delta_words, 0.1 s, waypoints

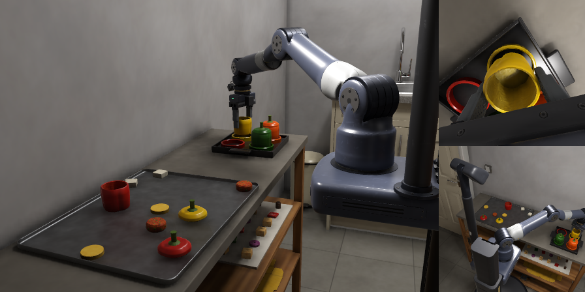R 83 384 1629, 0 100 -1, 67 1 74, 69. Base. Camera 461, -1 28 96, 100 3 0

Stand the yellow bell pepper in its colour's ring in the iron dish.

R right 1 down 20 close 2 B500500500
